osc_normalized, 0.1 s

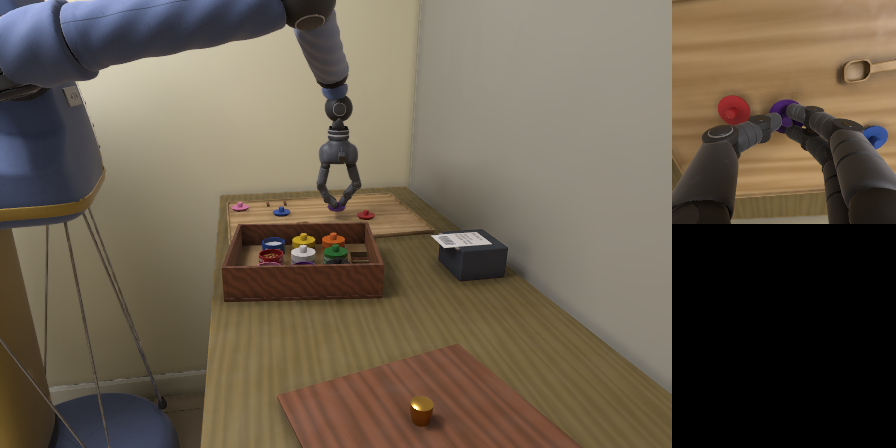R 799 5 65, 0 0 -100, -97 24 0, 5, tips 0 -14 176, 15 13 177, -15 13 177. Base. Camera 386 -1275 475, 29 90 -34, 95 -30 1

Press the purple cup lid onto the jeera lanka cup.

[-0.006, -0.005, 0.042, 0.000, 0.000, 0.000, 1.00, 0.000, 0.000, 0.000, 0.000, 0.000, 0.000, 0.000, 0.000, 0.000, 0.000, 0.000, 0.000]
